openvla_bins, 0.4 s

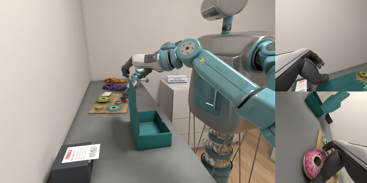R -70 42 1175, -30 89 35, -39 23 -89, 96, tips 16 -19 119, 21 113 120, 4 114 121. L -12 -64 594, -35 43 83, 93 25 27, 31, tips 15 -24 124, 21 -70 125, 4 -70 125. Base. Camera 443, -3 -95 -32

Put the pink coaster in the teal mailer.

128 136 130 128 127 129 255 128 128 128 128 128 128 128 128 128 128 128 128 128 128 128 84 128 128 128 128 128 128 128 128 128 128 128 128
